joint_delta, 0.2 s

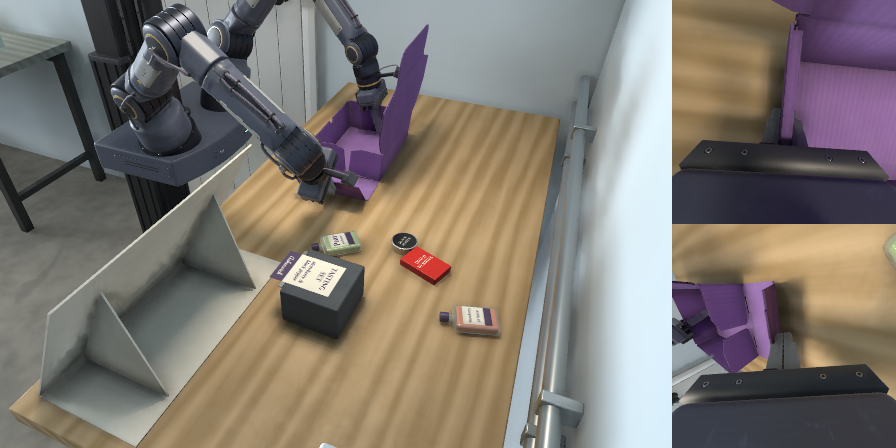R joints 12 47 -7 70 25 70 -27, 568 -229 819, 1 63 -77, -1 -77 -63, 0. L joints -17 42 -14 94 -24 32 25, 565 157 790, 29 1 -96, 0 -100 -1, 10. Torso joints 407. Base. Camera 929 -1087 1459, -29 73 -62, 93 38 0

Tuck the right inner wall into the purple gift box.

R505502503499504503497505 L493502493507495485510499 B500500500
